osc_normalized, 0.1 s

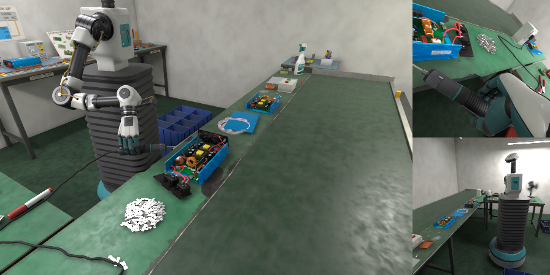R 355 -460 41, 2 1 -100, 41 -91 0, 33, tips 14 19 124, 21 66 126, 4 67 126, -13 67 121, -28 65 109. Base. Camera 864 -1184 556, -25 84 -48, 96 28 0

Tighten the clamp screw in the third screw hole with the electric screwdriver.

[0.000, 0.000, 0.000, 0.000, 0.000, 0.000, 0.63, 0.000, 0.000, 0.000, 0.000, 0.000, 0.000, 0.000, 0.000, 0.000, 0.000, 0.000, 0.000, 0.000, 0.000, 0.000, 0.000, 0.000, 0.000]
